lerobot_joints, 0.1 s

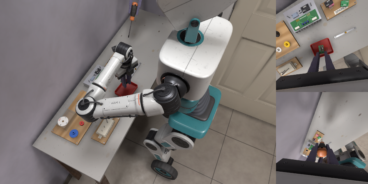R joints 88 63 -78 83 120 -91 87, 481 -291 1009, -4 54 -84, -91 -37 -19, 33. L joints 70 29 -80 124 -104 100 74, 325 77 868, 0 0 -100, -30 -95 0, 21. Torso joints 347. Base. Camera -59 656 1887, 25 -47 -85, -88 -47 -1
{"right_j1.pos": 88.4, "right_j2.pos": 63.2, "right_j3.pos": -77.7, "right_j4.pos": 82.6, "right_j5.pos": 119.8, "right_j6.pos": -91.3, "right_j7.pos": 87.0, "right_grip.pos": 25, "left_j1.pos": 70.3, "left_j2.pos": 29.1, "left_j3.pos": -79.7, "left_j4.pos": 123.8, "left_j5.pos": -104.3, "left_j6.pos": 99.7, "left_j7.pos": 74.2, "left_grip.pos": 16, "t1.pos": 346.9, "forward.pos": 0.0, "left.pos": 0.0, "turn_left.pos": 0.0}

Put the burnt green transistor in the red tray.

{"right_j1.pos": 88.4, "right_j2.pos": 63.3, "right_j3.pos": -77.6, "right_j4.pos": 82.6, "right_j5.pos": 119.8, "right_j6.pos": -91.3, "right_j7.pos": 87.0, "right_grip.pos": 0, "left_j1.pos": 70.4, "left_j2.pos": 29.1, "left_j3.pos": -79.8, "left_j4.pos": 123.9, "left_j5.pos": -104.3, "left_j6.pos": 99.6, "left_j7.pos": 74.7, "left_grip.pos": 0, "t1.pos": 346.8, "forward.pos": 0.0, "left.pos": 0.0, "turn_left.pos": 0.0}
